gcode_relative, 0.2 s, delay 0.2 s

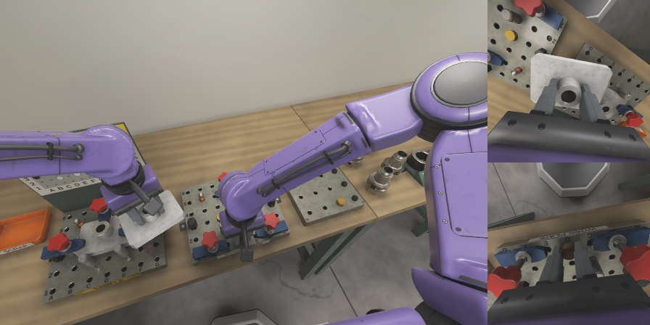R 347 -46 27, 0 0 -100, -14 99 0, 23. L 399 163 132, 0 0 -100, -47 88 0, 40. Base. Camera 127 -13 588, 64 -11 -76, -17 -99 0

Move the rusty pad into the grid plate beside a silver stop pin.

T1 G91 G1 X0.0 Y0.0 Z0.0 A0.0 B0.0 C0.0 S0.0
T2 G91 G1 X0.0 Y0.0 Z0.0 A0.0 B0.0 C0.0 S29.5
